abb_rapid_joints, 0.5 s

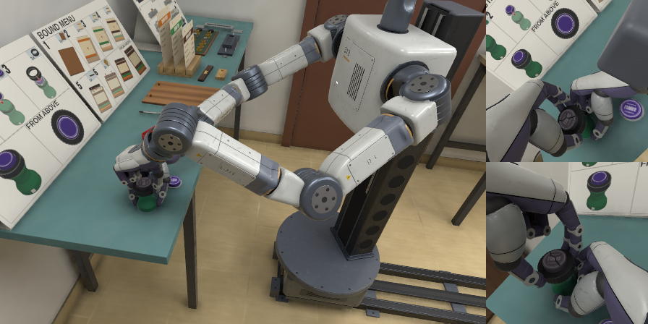R joints 64 -6 -66 56 28 -42 92, 710 206 14, 14 73 -67, 98 -19 0, 24, tips 14 20 124, 14 73 125, 6 45 63, -10 42 56, -22 42 51. L joints 59 19 -20 69 46 -87 -20, 711 210 69, 0 -1 -100, -82 58 0, 43, tips 17 -17 124, 25 -75 126, 6 -75 125, -10 -43 56, -22 -41 51. Torso joints 606. Base. Camera 649 791 599, -21 -75 -63, -97 22 7
T_ROB_R: MoveAbsJ [64.2,-5.5,-66.1,55.5,28.1,-42.2,92.3], vmax, fine, tool0;
T_ROB_R: g_MoveTo 24.4;
T_ROB_R: Set_thumb [14.3,19.8,124.1];
T_ROB_R: Set_index [13.9,73.2,125.3];
T_ROB_R: Set_middle [6.3,45.2,62.9];
T_ROB_R: Set_ring [-10.1,42.2,56.1];
T_ROB_R: Set_little [-22.0,41.5,50.9];
T_ROB_L: MoveAbsJ [59.5,19.3,-19.8,68.6,46.0,-87.0,-19.5], vmax, fine, tool0;
T_ROB_L: g_MoveTo 43.3;
T_ROB_L: Set_thumb [16.7,-16.9,124.4];
T_ROB_L: Set_index [24.7,-75.0,125.6];
T_ROB_L: Set_middle [6.5,-75.3,125.3];
T_ROB_L: Set_ring [-9.8,-43.1,55.6];
T_ROB_L: Set_little [-21.8,-41.5,50.7];
Set_torso [606.0];
Set_base [0.0,0.0,0.0];

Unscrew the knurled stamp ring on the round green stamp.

T_ROB_R: MoveAbsJ [64.2,-5.7,-66.1,55.3,27.7,-42.4,92.6], vmax, fine, tool0;
T_ROB_R: g_MoveTo 9.4;
T_ROB_R: Set_thumb [18.5,55.7,112.1];
T_ROB_R: Set_index [21.0,35.8,111.2];
T_ROB_R: Set_middle [6.3,44.5,62.5];
T_ROB_R: Set_ring [-10.6,41.7,56.7];
T_ROB_R: Set_little [-21.6,41.6,51.1];
T_ROB_L: MoveAbsJ [58.0,12.5,-26.3,76.4,7.1,-98.9,41.2], vmax, fine, tool0;
T_ROB_L: g_MoveTo 28.1;
T_ROB_L: Set_thumb [21.0,-54.9,112.4];
T_ROB_L: Set_index [21.7,-56.1,121.3];
T_ROB_L: Set_middle [5.9,-56.3,119.3];
T_ROB_L: Set_ring [-10.0,-42.5,55.8];
T_ROB_L: Set_little [-21.4,-41.6,51.1];
